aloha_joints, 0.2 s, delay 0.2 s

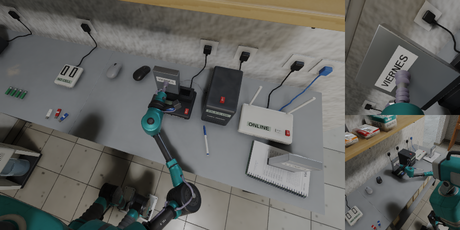R joints 64 32 -53 95 -38 -46 -51, 628 -149 175, 100 1 0, 0 -71 -71, 0. Torso joints 380. Camera 300 -317 725, 34 17 -93, 29 -95 -7
[1.118, 0.555, -0.923, 1.656, -0.668, -0.802, -0.896, 0.00, 0.380]

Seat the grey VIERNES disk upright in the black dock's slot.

[1.124, 0.612, -0.881, 1.577, -0.673, -0.682, -0.836, 0.00, 0.380]
